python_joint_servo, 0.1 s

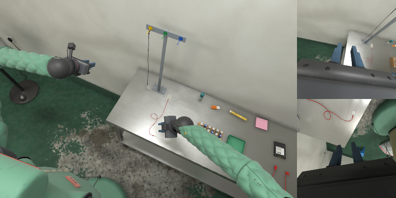R joints -44 124 23 129 -57 30 92, 588 -248 206, 5 53 -85, -83 -45 -32, 26. L joints 89 54 -67 139 -122 97 77, 641 181 472, 74 0 -67, 0 -100 0, 26. Torso joints 679. Camera 203 -330 1235, 44 19 -88, 43 -90 2
right.servo_j([-0.773, 2.168, 0.405, 2.245, -0.987, 0.516, 1.605])
right.gripper.move(0.026)
left.servo_j([1.556, 0.943, -1.169, 2.425, -2.127, 1.701, 1.343])
left.gripper.move(0.026)
torso.move(0.679)

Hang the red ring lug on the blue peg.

right.servo_j([-0.905, 2.221, 0.430, 2.191, -0.924, 0.474, 1.678])
left.servo_j([1.556, 0.943, -1.169, 2.425, -2.126, 1.701, 1.343])
